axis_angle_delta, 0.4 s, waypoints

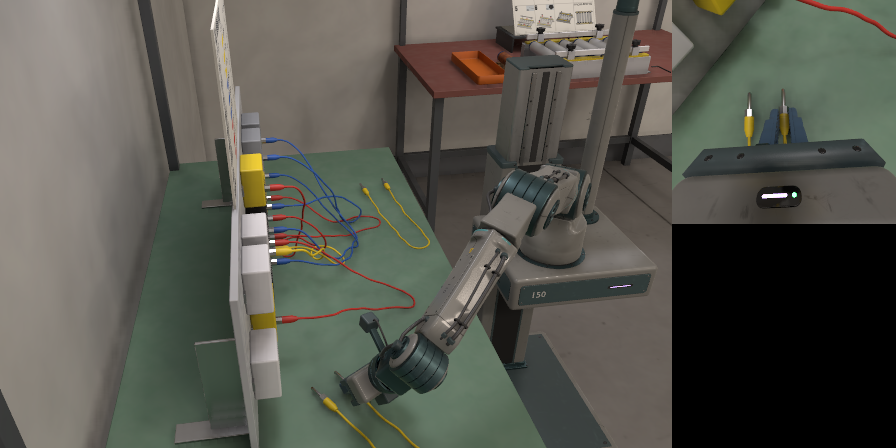R 435 -544 19, -57 -38 -73, -55 84 -1, 14. Base. Camera 1192 -649 821, -85 10 -52, 13 99 -2

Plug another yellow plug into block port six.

position: -1.6 3.0 14.7; rotation: -0.05 0.01 1.00 7.2; gripper: 0.0
base: 0.0 0.0 0.0
